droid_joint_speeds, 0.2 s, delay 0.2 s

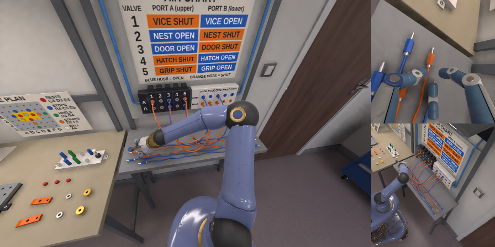R joints -153 -41 -110 121 -95 16 116, 504 317 40, 41 56 -72, 91 -21 36, 23, tips 0 -20 147, 17 10 147, -16 10 146. Torso joints 425. Base. Head -10 41. Camera 23 137 617, 74 -13 -66, -18 -98 0

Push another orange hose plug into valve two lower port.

[-0.10, -0.15, -0.07, -0.04, -0.26, 0.08, 0.22, 0.84, 0.000, 0.000, 0.000, 0.000, 0.000, 0.000, 0.000, 0.000, 0.000, -0.004, 0.000, 0.000, 0.00, 0.00, 0.00]
